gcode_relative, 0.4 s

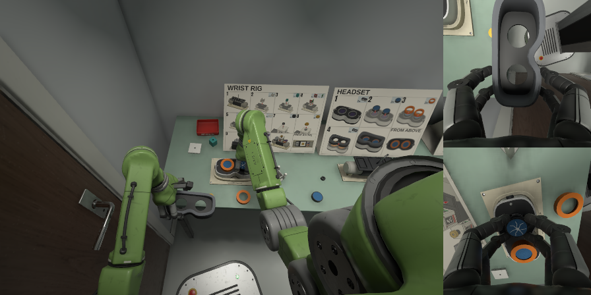R 484 -234 64, 0 0 -100, -86 51 0, 23, tips 19 -19 145, 18 20 146, -18 19 146, -18 -21 146. L 381 46 119, -6 -17 -98, -94 33 0, 75, tips 19 44 146, 18 -46 146, -18 -42 146, -18 41 146. Base. Head -17 54. Camera 102 -22 783, 56 -17 -81, -30 -95 0

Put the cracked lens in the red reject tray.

T1 G91 G1 X-0.1 Y-0.7 Z2.6 A0.1 B0.2 C14.0 S5.7
T1 M100 (thumb) 0.2 1.9 -1.0
T1 M100 (index) 0.0 -2.0 -1.6
T1 M100 (middle) 0.0 -2.2 -1.4
T1 M100 (ring) 0.0 2.0 -1.3
T2 G91 G1 X0.0 Y0.0 Z0.0 A0.0 B0.0 C0.0 S59.7
